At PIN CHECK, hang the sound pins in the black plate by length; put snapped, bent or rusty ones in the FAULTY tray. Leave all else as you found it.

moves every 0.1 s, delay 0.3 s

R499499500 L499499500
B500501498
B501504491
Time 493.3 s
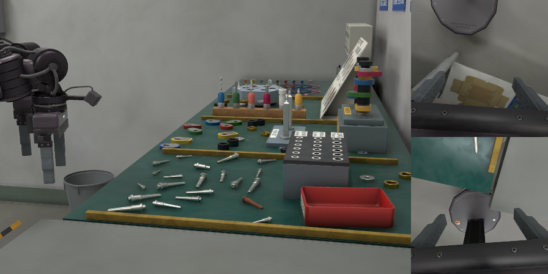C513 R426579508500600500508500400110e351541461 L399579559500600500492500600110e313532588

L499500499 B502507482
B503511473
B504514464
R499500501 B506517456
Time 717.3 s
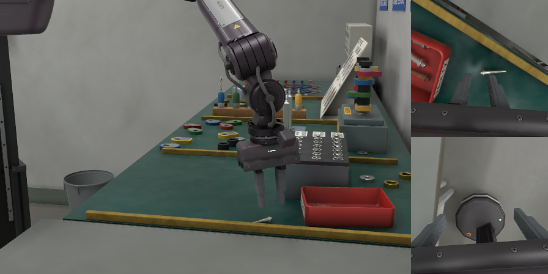C513 R381579451500600500401500487110e331540525 L535592494508600502401508485028e497480546

L499499501500518503500e496507496
L499499500499517502500
L498499502499517502500
L499498502499518502500e496505495
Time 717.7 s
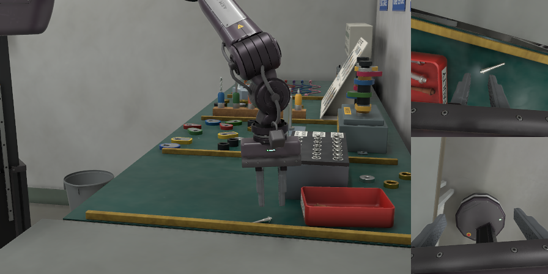C513 R381579451500600500401500487110e331541525 L535592494503600501401503513028e496480545

L499499501499518502500
L498500501499518503500
L498499501499518503500
L498498500498518502500
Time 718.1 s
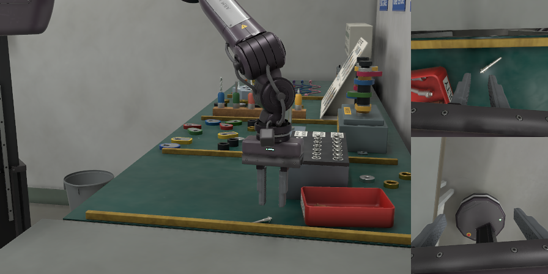C513 R381579451500600500401500487110e331540525 L536592494500600499407501536028e496481546

L498498501498518502500
L499499502498518502500
L499499501498518501500
L498499501498518501500
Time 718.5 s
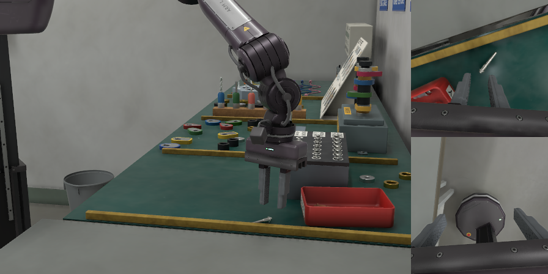C513 R381579450500600500401500487110e331540525 L536592494495600498423498563028e496480545

L498499501498518502500
L498499501498517502500
L498499501497515502500
L498499501498511501500
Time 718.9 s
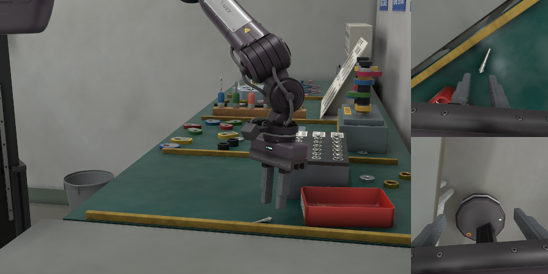C513 R381579451500600500401500487110e331540525 L536592494493600497441498580028e496480544

L499499502499506500500
L498498501
hold
hold
